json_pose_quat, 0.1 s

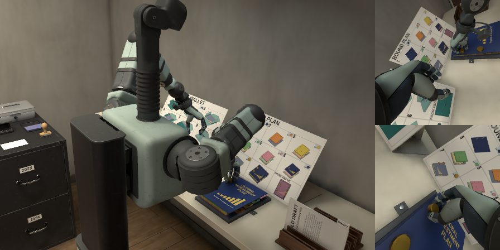R 505 102 50, 0 1 -100, 97 26 0, 21, tips 10 21 104, 17 54 106, 3 55 105, -11 48 102. L 465 293 204, -11 -4 -99, -80 60 6, 36, tips 13 -15 104, 18 -64 105, 3 -63 105, -11 -64 102. Base. Camera -439 -806 843, 57 72 -39, 79 -61 3
{"right": {"position": [0.505, 0.102, 0.050], "rotation": [0.003, -0.610, -0.793, -0.001], "gripper": 0.021, "thumb": [0.010, 0.021, 0.104], "index": [0.017, 0.054, 0.106], "middle": [0.003, 0.055, 0.105], "ring": [-0.011, 0.048, 0.102]}, "left": {"position": [0.465, 0.293, 0.204], "rotation": [0.057, 0.447, -0.893, -0.007], "gripper": 0.036, "thumb": [0.013, -0.015, 0.104], "index": [0.018, -0.064, 0.105], "middle": [0.003, -0.063, 0.105], "ring": [-0.011, -0.064, 0.102]}, "base": [0.000, 0.000, 0.000]}

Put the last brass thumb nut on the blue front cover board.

{"right": {"position": [0.504, 0.102, 0.049], "rotation": [0.003, -0.610, -0.793, 0.004], "thumb": [0.010, 0.021, 0.103], "middle": [0.003, 0.057, 0.105], "ring": [-0.011, 0.050, 0.102]}, "left": {"thumb": [0.013, -0.015, 0.105], "index": [0.018, -0.063, 0.105]}}
